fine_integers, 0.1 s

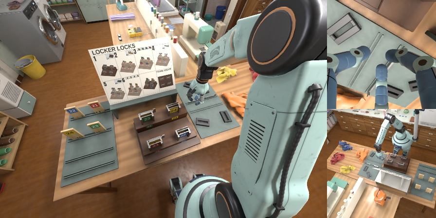R 455 -39 156, -1 2 -100, 98 18 -1, 22, tips 0 -27 147, 13 8 147, -13 8 147. Base. Camera 42 200 715, 55 -8 -83, -14 -99 0
45471,-3920,15600,-19922,-23978,-146,2247,0,-2674,14671,1333,763,14677,-1337,804,14651,0,0,0

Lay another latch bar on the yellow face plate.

49130,-7091,13526,-20056,-24052,-32,2228,0,-2688,14673,1287,806,14687,-1325,838,14649,4,-1,0
